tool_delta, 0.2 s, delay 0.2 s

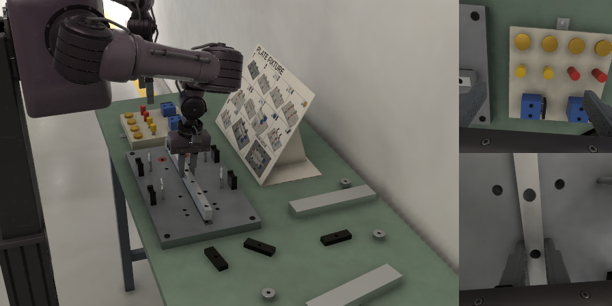R -119 906 1445, -10 99 -3, -94 -10 -33, 19. L -257 795 1733, 0 100 0, -32 0 95, 110. Base. Camera 963, 0 50 86, 100 0 0

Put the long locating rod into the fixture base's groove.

R509500506497500500481 L501502500500500500500 B500500500
